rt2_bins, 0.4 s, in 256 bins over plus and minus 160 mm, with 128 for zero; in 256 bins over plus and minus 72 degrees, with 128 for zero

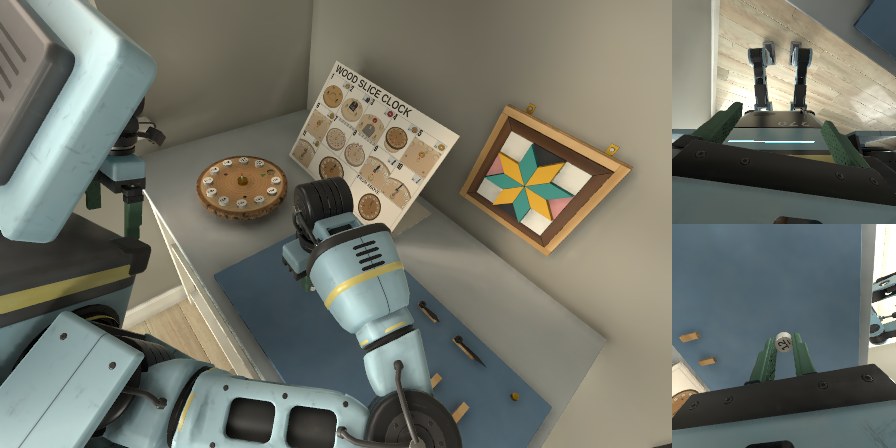R 394 -361 79, 0 0 -100, -88 48 0, 23. L 284 -26 176, -38 1 -93, -22 -97 8, 110. Base. Camera 62 -487 624, 66 20 -73, 41 -91 12

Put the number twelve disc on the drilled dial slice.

0 191 190 134 128 128 119 255 128 128 128 128 128 128 0 128 128 128
